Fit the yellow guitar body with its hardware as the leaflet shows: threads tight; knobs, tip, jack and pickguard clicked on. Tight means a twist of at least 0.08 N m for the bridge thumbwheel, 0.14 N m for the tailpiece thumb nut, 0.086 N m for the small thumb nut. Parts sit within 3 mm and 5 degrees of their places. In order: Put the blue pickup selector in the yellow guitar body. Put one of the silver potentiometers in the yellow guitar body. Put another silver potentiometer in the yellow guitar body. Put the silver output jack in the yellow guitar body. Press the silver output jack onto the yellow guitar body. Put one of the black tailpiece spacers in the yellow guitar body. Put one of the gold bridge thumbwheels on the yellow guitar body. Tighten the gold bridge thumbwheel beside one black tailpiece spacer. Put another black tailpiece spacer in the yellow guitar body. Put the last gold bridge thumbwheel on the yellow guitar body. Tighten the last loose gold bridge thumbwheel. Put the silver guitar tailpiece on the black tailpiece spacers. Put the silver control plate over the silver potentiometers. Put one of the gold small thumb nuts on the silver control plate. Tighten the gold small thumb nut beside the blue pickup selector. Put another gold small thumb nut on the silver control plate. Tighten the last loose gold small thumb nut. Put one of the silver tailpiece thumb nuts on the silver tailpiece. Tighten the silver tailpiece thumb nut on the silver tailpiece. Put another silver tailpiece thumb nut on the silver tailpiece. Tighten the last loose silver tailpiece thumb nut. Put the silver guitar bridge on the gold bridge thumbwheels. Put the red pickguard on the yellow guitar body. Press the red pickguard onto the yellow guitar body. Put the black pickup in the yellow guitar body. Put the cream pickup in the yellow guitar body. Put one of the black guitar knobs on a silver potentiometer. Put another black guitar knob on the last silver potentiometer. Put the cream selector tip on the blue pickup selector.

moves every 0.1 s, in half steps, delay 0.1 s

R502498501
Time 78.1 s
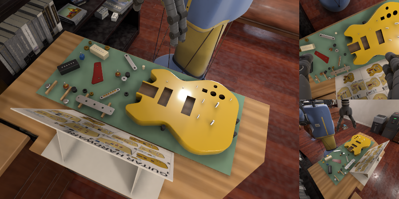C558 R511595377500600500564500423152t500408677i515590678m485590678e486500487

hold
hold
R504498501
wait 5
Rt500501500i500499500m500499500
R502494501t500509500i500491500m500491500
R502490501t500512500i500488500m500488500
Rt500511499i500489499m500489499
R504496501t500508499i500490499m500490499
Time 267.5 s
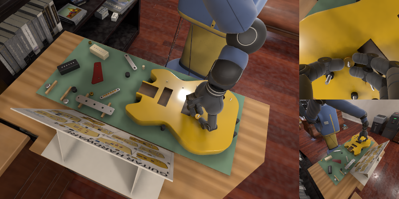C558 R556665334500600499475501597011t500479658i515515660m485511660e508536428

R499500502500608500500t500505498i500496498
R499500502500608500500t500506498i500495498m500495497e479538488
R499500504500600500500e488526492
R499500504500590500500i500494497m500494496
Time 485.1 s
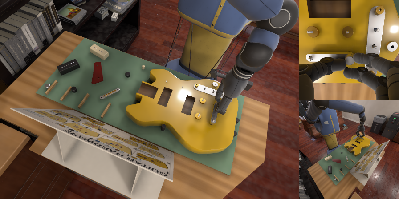C558 R577659347500600500542500591002t500483659i515517661m485499654e505542425

R503500503500514500500m500497499
R504500501500528500500t500516490
R504500501499536502500
R504500501500540500500
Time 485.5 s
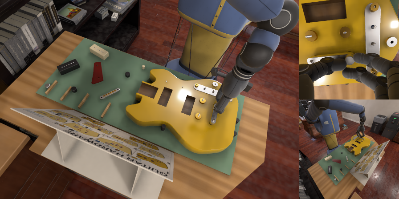C558 R577659347500600500555500584001t500483659i515517661m485497654e505543425

R504500501500540500500e497508497
R504500501500540500500e509486503
R503500503500540500500e509486503
R504500501498538499500
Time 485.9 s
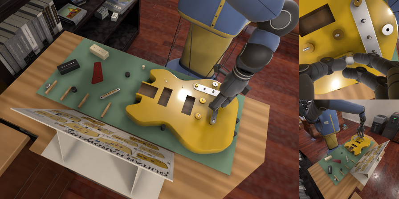C558 R577659347500600500577500564001t500483659i515517661m485497654e505544424

R504500501498538499500
R503500503500538500500
R504500501500540500500e499510496
R504502501500540500500e510490501
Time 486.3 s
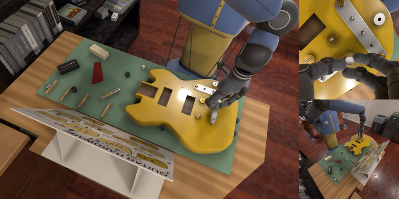C558 R576659346500600500592500539001t500483659i515517661m485497654e504545424

R504500501500526500500
R506500502500510500500e508492501
hold
hold
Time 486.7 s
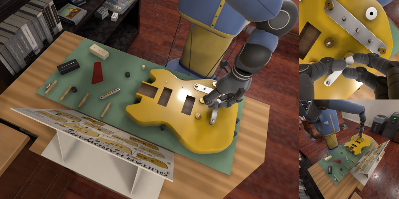C558 R576659346500600500597500523001t500484659i515517661m485497654e505543425

R506500502500514500500
R504500501500532500500
R504500501498540499500
R504500501498540499500e493514495
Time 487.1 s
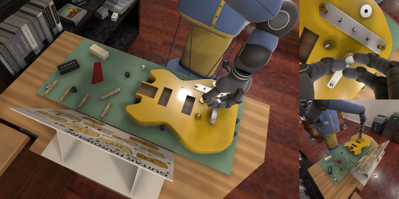C558 R576659346500600500599500512001t500484659i515517661m485497654e504544425

R504500501500540500500e506492502
R506500502500540500500e510488501
R506500502500540500500
R506502502500540500500
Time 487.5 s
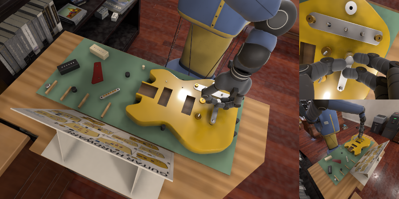C558 R575659346500600500598500478001t500483659i515517661m485497654e504543425

R506502502500540500500
R505502504498540499500e495512496
R505502504498540499500e506490502
R506502502500538500500e511484504
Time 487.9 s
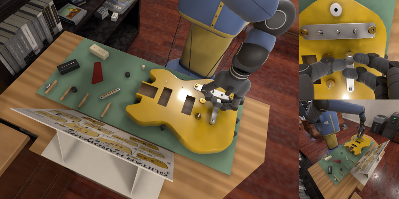C558 R575660347500600499587499451001t500484659i515517661m485497654e502546425

R506502502500524500500
hold
R502498501
hold
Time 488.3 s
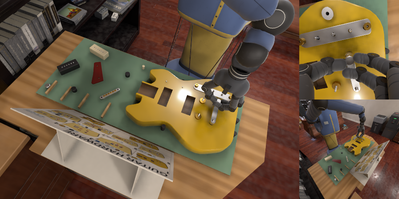C558 R574660347501600500579499439001t500484659i515517661m485497654e503543426

Rt500515491i500481489
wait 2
R503500499500502500500
R503500499500512500500
R502502501500522500500
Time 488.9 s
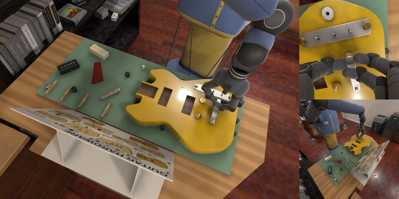C558 R574660347501600500579499438001t500484659i515517661m485497654e503543426

R502502501500518500500
hold
hold
R504500499501512503500
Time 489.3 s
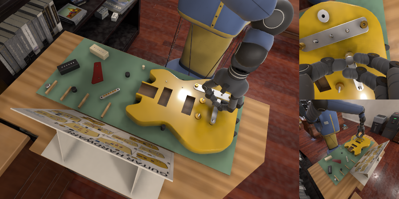C558 R574660347501600500573499431001t500484659i515517661m485497654e502545425

R504500499501520503500
hold
R504500499500506500500
hold
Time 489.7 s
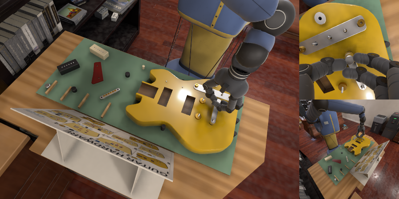C558 R574660347500600500566500425001t500484659i515517661m485497654e502545425

hold
R504502501500510500500
R504502501500518500500e504494501
hold
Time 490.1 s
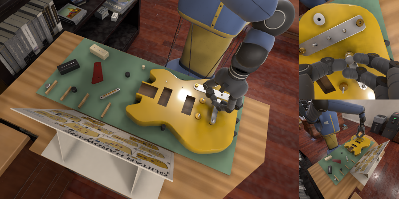C558 R574660347500600500563500422001t500484659i515517660m485497654e502546425

hold
R506502502500502500500
hold
hold
R504500501t500511494i500485492m500499499
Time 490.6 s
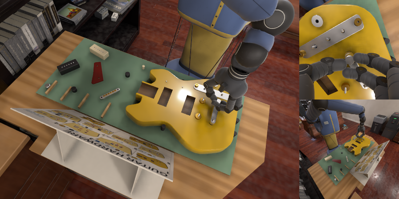C558 R574660347500600500560500420001t500484659i515517661m485498654e502544425

R504498501t500504498i500494498
Rt500499500i500501500m500501500
Rt500498500i500502500m500502500
Rt500497500i500504500m500504500
R504498501t500496500i500504500m500505501
R502494501t500490501i500508500m500519504
